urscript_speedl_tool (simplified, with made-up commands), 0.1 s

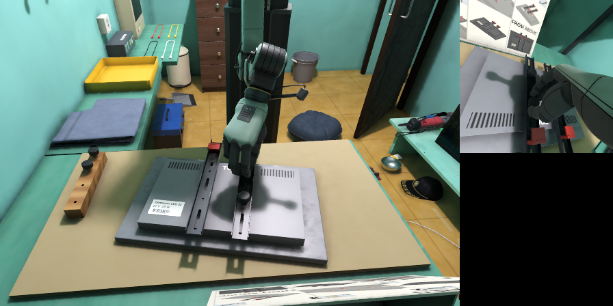R 42 491 562, 0 100 0, -54 0 -84, 24, tips 19 35 148, 31 78 150, 8 77 150, -13 49 80. Base. Camera 595, -1 62 78, 100 1 0

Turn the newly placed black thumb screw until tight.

speedl(in_tool([0.003, 0.001, -0.003, 0.01, -0.04, 0.07]), a=5)
rq_move(217)
set_thumb([0.000, 0.000, 0.000])
set_index([0.001, -0.015, 0.000])
set_middle([0.000, -0.021, 0.000])
set_ring([0.000, 0.000, 0.000])
set_base([0.000, 0.000, 0.00])
